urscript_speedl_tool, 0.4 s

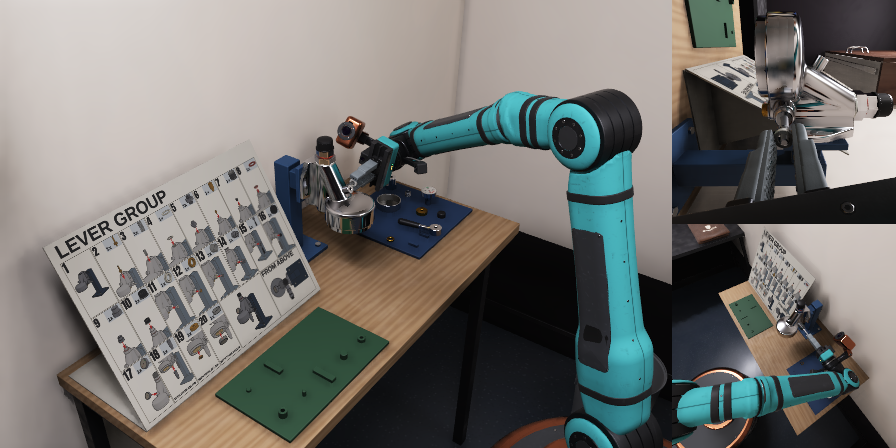R 36 737 1298, -60 0 -80, 18 -98 -13, 16. Base. Camera 906, 0 55 84, 100 1 0

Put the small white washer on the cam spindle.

speedl(in_tool([-0.001, 0.000, 0.033, 0.00, 0.00, 0.00]), a=5)
rq_move(255)
set_base([0.000, 0.000, 0.000])
